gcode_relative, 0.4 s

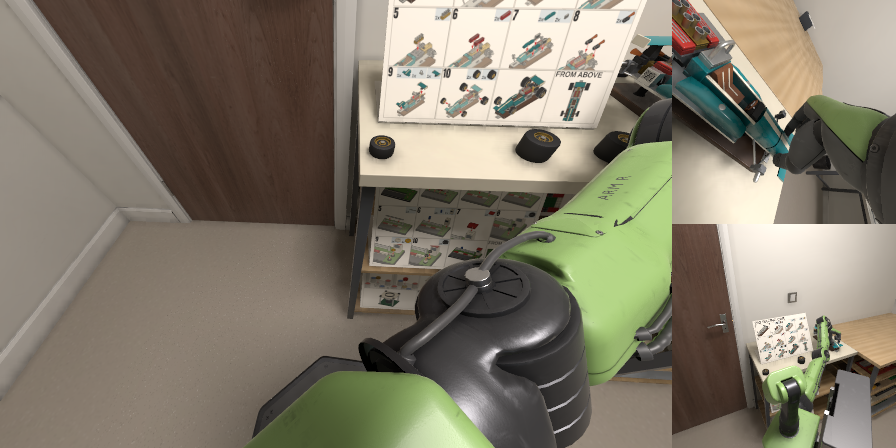R -1 -797 59, -30 23 -93, -65 -76 2, 16, tips 15 27 124, 15 71 125, 6 45 63, -10 43 56. Base. Head -38 52. Camera 110 -46 270, 48 -38 -79, -61 -79 0

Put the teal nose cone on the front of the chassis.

G91 G1 X0.0 Y0.2 Z-5.6 A0.0 B0.0 C0.0 S1.3
